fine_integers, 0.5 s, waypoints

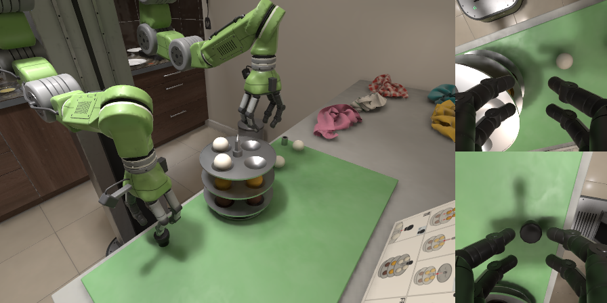R 480 -158 94, 0 0 -100, -98 -18 0, 35, tips 19 -25 147, 18 26 147, -18 25 147, -18 -25 147. L 497 196 198, 2 -2 -100, 33 94 -1, 37, tips 18 26 146, 18 -26 146, -18 -26 146, -18 27 146. Base. Camera 852 -306 503, -59 60 -55, 73 68 -3
48048,-15766,9359,24141,-20095,-25,3472,1852,-2522,14713,1842,2550,14672,-1842,2533,14689,-1842,-2524,14692,49695,19644,19771,5243,30718,-254,3658,1829,2643,14648,1842,-2615,14631,-1842,-2612,14610,-1842,2656,14609,0,0,0

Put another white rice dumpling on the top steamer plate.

48045,-15850,9357,24139,-20092,-32,3499,1852,-2519,14716,1842,2643,14663,-1842,2523,14695,-1842,-2566,14683,51636,26733,11669,5159,30473,-132,3627,1829,2622,14644,1842,-2624,14625,-1842,-2525,14597,-1842,2666,14603,10,-1,-2
